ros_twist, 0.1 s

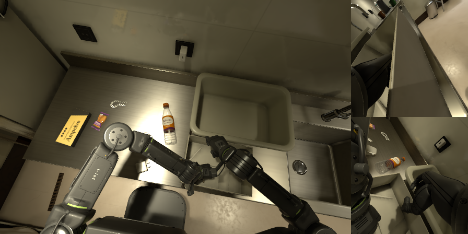R 423 -201 973, 0 0 -100, 86 50 0, 11, tips 14 23 90, 14 56 91, 5 36 62, -9 34 55, -18 33 50. L 325 -216 813, -1 1 -100, -24 97 1, 0, tips 14 -32 90, 16 -44 92, 6 -37 58, -8 -35 51, -18 -34 46. Base. Camera 251 -51 1666, 38 2 -92, 16 -99 5

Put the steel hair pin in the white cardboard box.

right_twist: {linear: {x: 0.000, y: 0.000, z: 0.000}, angular: {x: 0.00, y: 0.00, z: 0.00}}
right_gripper: {position: 0.011}
right_thumb: {thumb_x: 0.000, thumb_y: 0.000, thumb_z: 0.000}
right_index: {index_x: 0.000, index_y: 0.000, index_z: 0.000}
right_middle: {middle_x: 0.000, middle_y: 0.000, middle_z: 0.000}
right_ring: {ring_x: 0.000, ring_y: 0.000, ring_z: 0.000}
right_little: {little_x: 0.000, little_y: 0.000, little_z: 0.000}
left_twist: {linear: {x: 0.000, y: 0.000, z: 0.000}, angular: {x: 0.00, y: 0.00, z: 0.00}}
left_gripper: {position: 0.000}
left_thumb: {thumb_x: 0.000, thumb_y: 0.000, thumb_z: 0.000}
left_index: {index_x: 0.000, index_y: 0.000, index_z: 0.000}
left_middle: {middle_x: 0.000, middle_y: 0.000, middle_z: 0.000}
left_ring: {ring_x: 0.000, ring_y: 0.000, ring_z: 0.000}
left_little: {little_x: 0.000, little_y: 0.000, little_z: 0.000}
cmd_vel: {linear: {x: 0.000, y: 0.000}, angular: {z: 0.00}}
